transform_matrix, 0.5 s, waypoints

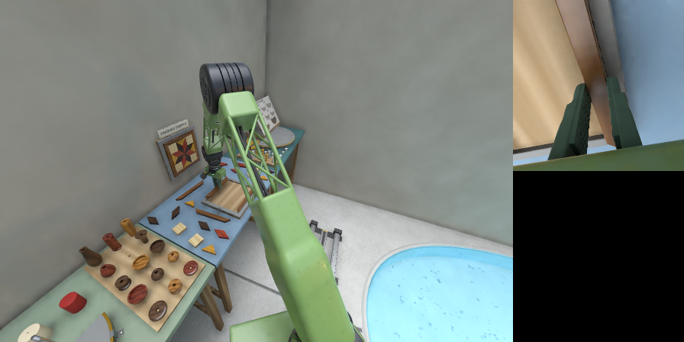R 841 237 41, 0 0 -100, 62 78 0, 20. Base. Head -12 36. Camera 26 176 721, 79 -17 -58, -21 -98 0
matrix: -0.783 0.622 0.001 0.841 0.622 0.783 -0.001 0.237 -0.001 0.000 -1.000 0.041; gripper: 0.020
base: 0.000 0.000 0.000
head: -0.212 0.622

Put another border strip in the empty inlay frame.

matrix: -0.782 0.623 0.000 0.841 0.623 0.782 0.000 0.237 -0.001 0.000 -1.000 0.028; gripper: 0.012
head: -0.210 0.622
